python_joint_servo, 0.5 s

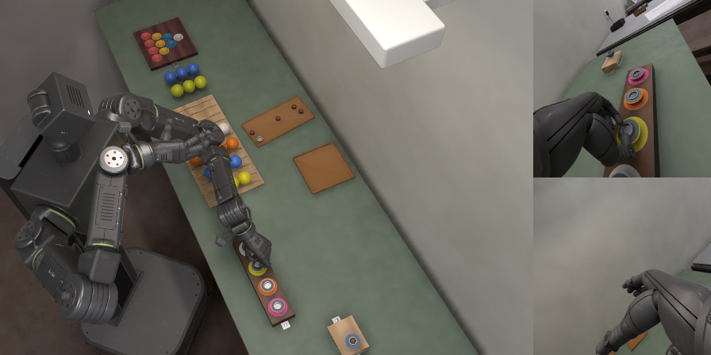R joints 118 29 -68 129 -116 62 -26, 346 112 585, 2 96 -28, 100 -3 -4, 81, tips 13 -10 103, 18 89 104, 3 90 105, -11 90 102, -24 88 86. L joints 33 29 -55 104 22 -68 50, 512 58 44, -3 -14 -99, -98 18 1, 8, tips 14 -24 90, 15 -53 92, 5 -37 62, -8 -34 55, -18 -32 50. Torso joints 818. Base. Camera 844 -605 1729, -21 48 -85, 94 34 -3
right.servo_j([2.068, 0.500, -1.187, 2.250, -2.030, 1.091, -0.460])
right.gripper.move(0.081)
right.move_thumb(0.013, -0.010, 0.103)
right.move_index(0.018, 0.089, 0.104)
right.move_middle(0.003, 0.090, 0.105)
right.move_ring(-0.011, 0.090, 0.102)
right.move_little(-0.024, 0.088, 0.086)
left.servo_j([0.583, 0.505, -0.956, 1.809, 0.385, -1.192, 0.874])
left.gripper.move(0.008)
left.move_thumb(0.014, -0.024, 0.090)
left.move_index(0.015, -0.053, 0.092)
left.move_middle(0.005, -0.037, 0.062)
left.move_ring(-0.008, -0.034, 0.055)
left.move_little(-0.018, -0.032, 0.050)
torso.move(0.818)
base.move(0.000, 0.000, 0.000)

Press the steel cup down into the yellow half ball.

left.gripper.move(0.001)
left.move_thumb(0.015, -0.028, 0.089)
left.move_index(0.016, -0.046, 0.090)
left.move_little(-0.018, -0.033, 0.049)
